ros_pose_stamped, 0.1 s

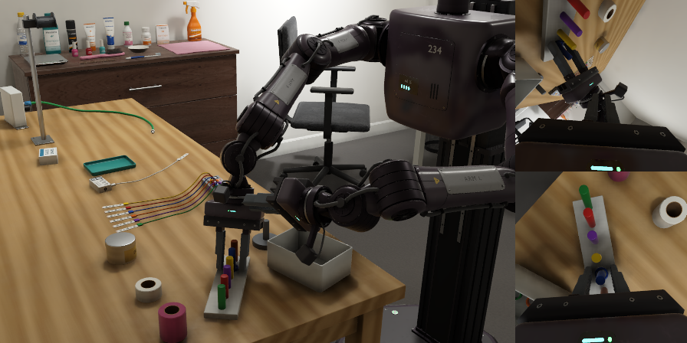R 692 52 27, 23 23 -94, 71 -71 0, 34. L 673 104 174, 32 -92 -23, 67 5 74, 10. Camera 1201 907 626, -51 -77 -38, -83 56 0
right_pose: {position: {x: 0.6917, y: 0.0525, z: 0.0266}, orientation: {x: -0.912, y: -0.376, z: -0.153, w: 0.063}}
right_gripper: {position: 0.0342}
left_pose: {position: {x: 0.6731, y: 0.1045, z: 0.1739}, orientation: {x: 0.679, y: 0.390, z: -0.116, w: 0.611}}
left_gripper: {position: 0.0100}

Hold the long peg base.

right_pose: {position: {x: 0.6915, y: 0.0528, z: 0.0256}, orientation: {x: -0.912, y: -0.376, z: -0.153, w: 0.063}}
right_gripper: {position: 0.0395}
left_pose: {position: {x: 0.6733, y: 0.1045, z: 0.1738}, orientation: {x: 0.680, y: 0.389, z: -0.116, w: 0.611}}
